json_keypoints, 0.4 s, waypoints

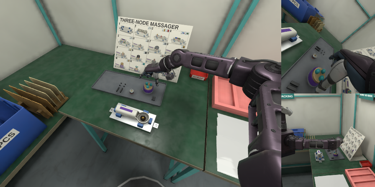R 578 -107 882, 8 13 -99, 52 84 15, 60, tips 13 -9 104, 14 88 104, 5 39 72, -8 34 56, -18 33 50. Base. Camera 129 -12 1313, 65 -8 -76, -12 -99 0
{"arm": {"points": [569.1, -122.0, 1001.1, 557.2, -140.1, 876.5, 599.1, -73.2, 888.3], "thumb": [12.8, -9.0, 103.7], "index": [13.6, 87.9, 104.3], "middle": [4.8, 39.0, 71.8], "ring": [-8.4, 33.8, 55.6], "little": [-18.0, 33.1, 50.3]}, "base": [0.0, 0.0, 0.000]}

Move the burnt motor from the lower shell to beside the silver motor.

{"arm": {"points": [567.6, -121.2, 1001.3, 555.1, -138.7, 877.0, 597.3, -74.0, 888.1], "thumb": [12.4, -5.0, 103.8], "index": [12.8, 83.7, 104.4], "middle": [5.0, 36.5, 62.6], "ring": [-8.5, 33.9, 55.0], "little": [-17.4, 33.2, 49.6]}}
